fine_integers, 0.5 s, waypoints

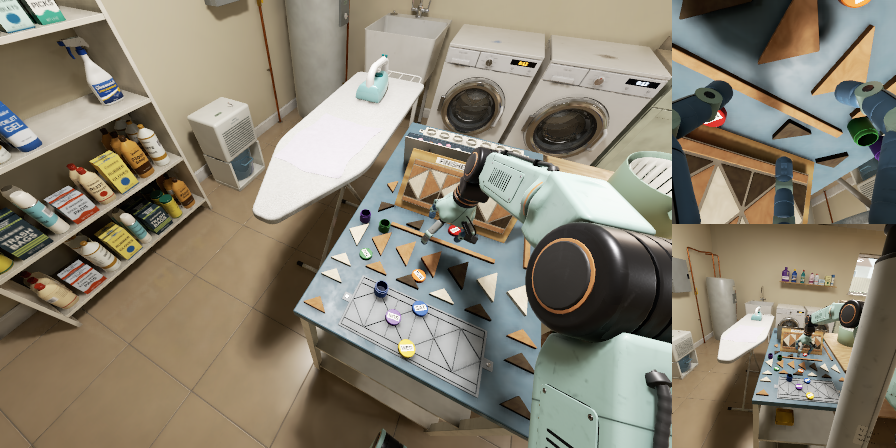R 575 291 84, 6 13 -99, -22 97 12, 93, tips 0 -55 147, 47 27 146, -47 27 146. Base. Camera 38 256 665, 51 38 -77, 60 -80 0
57522,29107,8437,-3414,30437,1965,9333,0,-5495,14673,4726,2722,14643,-4718,2730,14634,0,0,0

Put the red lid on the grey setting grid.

64213,27646,6686,-10162,28834,2953,9392,0,-5518,14673,4759,2733,14643,-4747,2751,14634,2,18,0
